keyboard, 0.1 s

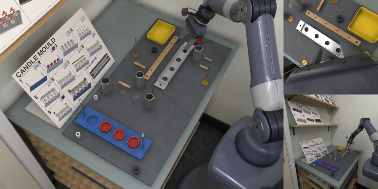R 206 1058 1002, -43 89 -13, -28 0 96, 60. Base. Camera 1166, 1 83 56, 100 -1 0

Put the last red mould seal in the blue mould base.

> d13 f4 w16 e4
